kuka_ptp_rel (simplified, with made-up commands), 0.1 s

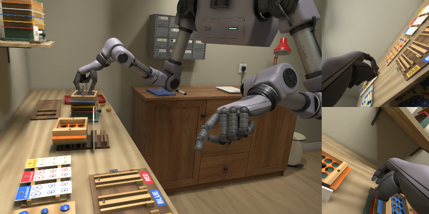R joints 2 12 118 -10 -82 32, 474 -381 169, 9 -5 -99, 86 -50 11, 22, tips 15 28 124, 22 65 125, 5 65 125, -11 40 66, -27 38 60. L joints -15 27 124 2 -48 3, 472 383 184, 43 30 -86, -90 25 -36, 0, tips 32 -78 94, 26 -110 121, 5 -40 64, -11 -38 59, -27 -36 54. Torso joints 579. Base. Camera 865 669 396, -59 -77 -26, -80 60 5

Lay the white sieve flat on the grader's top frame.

R: PTP_REL {A1 -0.06, A2 0.53, A3 0.05, A4 0.34, A5 -0.03, A6 0.20}
R: GRIP(22.1)
L: PTP_REL {A1 0.11, A2 -0.69, A3 0.08, A4 -0.09, A5 -0.19, A6 -0.52}
SET_base({forward 0.4, left 23.6, turn_left 1.43})
